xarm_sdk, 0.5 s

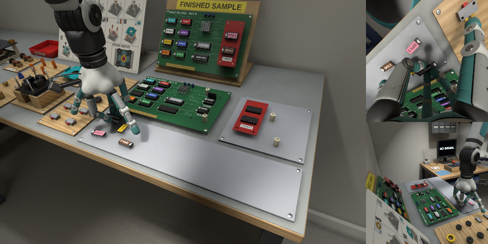R 445 259 29, 0 0 -100, 93 35 0, 13, tips 0 -15 146, 103 -33 138, 8 12 146, -8 12 146, -103 -33 138. Camera 269 -257 406, 48 60 -64, 74 -67 -7
arm.set_servo_cartesian([444.8, 259.5, 29.0, 179.9, 0.0, 110.8])
arm.set_gripper_position(72)
arm.move_thumb(0.0, -14.9, 145.8)
arm.move_index(102.9, -33.3, 137.5)
arm.move_middle(8.2, 12.2, 145.9)
arm.move_ring(-8.1, 12.1, 146.0)
arm.move_little(-102.5, -33.2, 137.8)

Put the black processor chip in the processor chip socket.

arm.set_servo_cartesian([529.4, 213.4, 64.0, 180.0, 0.0, 110.8])
arm.set_gripper_position(3)
arm.move_thumb(0.0, -7.6, 141.9)
arm.move_index(90.5, -29.4, 144.5)
arm.move_middle(5.4, 7.0, 142.9)
arm.move_ring(-5.1, 5.6, 143.0)
arm.move_little(-91.3, -29.4, 144.3)
